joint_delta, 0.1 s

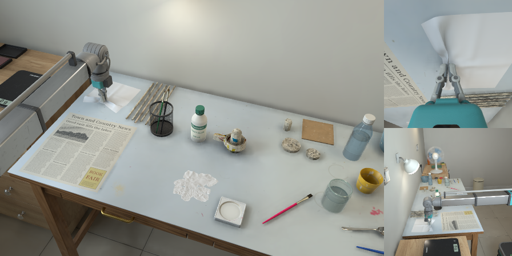R joints -1 230 230 0 -90 95, 992 12 18, 0 0 -100, 100 -7 0, 2. Torso joints 464. Camera 90 -616 843, 71 21 -68, 32 -95 3

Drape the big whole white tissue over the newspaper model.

R500500500500501500503 T528
